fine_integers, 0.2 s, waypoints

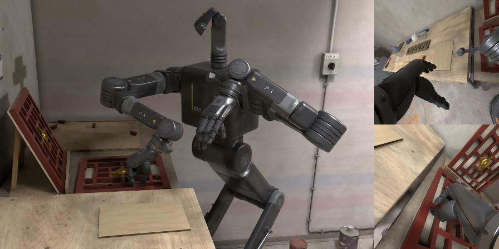R 434 14 877, 2 -6 -100, 80 -60 5, 1, tips 16 35 125, 17 57 126, 6 45 63, -10 42 56, -22 42 51. L 339 255 1081, 0 0 -100, -100 0 0, 96, tips 15 12 123, 21 -106 124, 4 -106 125, -13 -107 122, -28 -104 102. Base. Camera 1240 1021 1497, -69 -66 -30, -70 72 2
43435,1362,87676,27539,13825,-120,83,1629,3548,12452,1673,5716,12597,630,4546,6268,-1039,4228,5614,-2208,4157,5075,33857,25483,108075,22210,-22202,-26,9600,1504,1199,12308,2111,-10567,12423,402,-10620,12530,-1255,-10691,12154,-2815,-10437,10222,0,0,0

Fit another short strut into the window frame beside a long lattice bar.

43593,1389,87282,27665,13363,71,0,1790,4807,12054,1840,4317,12091,629,4503,6285,-1012,4212,5639,-2162,4164,5100,33831,25557,108051,22219,-22210,-28,9600,1503,1194,12310,2112,-10562,12425,402,-10616,12531,-1257,-10692,12153,-2816,-10435,10224,9,1,3
